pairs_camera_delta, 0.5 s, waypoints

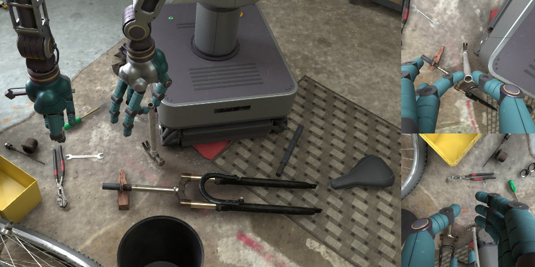R -456 -18 1419, -7 63 77, -21 -77 61, 36, tips 0 -34 232, 37 30 235, 0 31 235, -37 31 235. L -171 -99 1484, 1 59 80, 73 -55 40, 16, tips 0 23 231, 37 -124 232, 0 -21 234, -37 -125 232. Camera 1402, 7 -64 -76

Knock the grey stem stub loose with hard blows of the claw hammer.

R: position x=+0 y=+0 z=+0 grip=+1 thumb thumb_x=+0 thumb_y=+0 thumb_z=+0 index index_x=+0 index_y=+0 index_z=+0 middle middle_x=+0 middle_y=+1 middle_z=+0 ring ring_x=+0 ring_y=+0 ring_z=+0 | L: position x=-6 y=+23 z=-24 rotation rx=+1.4 ry=-13.0 rz=-14.9 grip=-14 thumb thumb_x=+0 thumb_y=-17 thumb_z=-7 index index_x=+0 index_y=-1 index_z=+0 middle middle_x=+0 middle_y=+28 middle_z=-12 ring ring_x=+0 ring_y=+0 ring_z=+0
